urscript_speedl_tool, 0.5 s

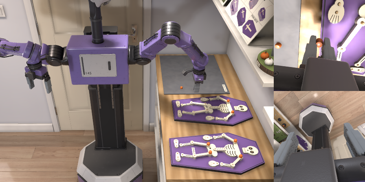R -490 860 1213, 0 100 0, -93 0 37, 94. L 350 1067 1478, 0 100 1, 0 1 -100, 15. Base. Camera 1146, -1 59 81, 100 1 0

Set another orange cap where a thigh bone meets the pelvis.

speedl(in_tool([0.000, 0.000, 0.000, 0.00, 0.00, 0.00]), a=5) # right
rq_move(0) # right
speedl(in_tool([0.068, 0.130, 0.013, 0.00, 0.00, 0.00]), a=5) # left
rq_move(255) # left
set_base([0.000, 0.000, 0.000])
